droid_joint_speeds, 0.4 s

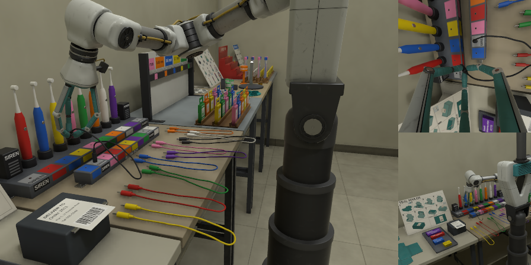R joints 66 21 -83 110 45 -98 -61, 582 16 148, 37 -6 -93, -75 57 -33, 10, tips 0 -12 198, 10 5 198, -9 5 198. Torso joints 432. Base. Camera 45 644 391, 28 -91 -31, -96 -29 -1

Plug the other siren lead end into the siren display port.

[0.11, -0.47, 0.25, -0.99, 0.42, 0.02, 0.02, 1.00, 0.000, 0.000, 0.000, 0.000, 0.000, 0.000, 0.003, 0.003, 0.000, 0.000, 0.000, 0.000, 0.000]
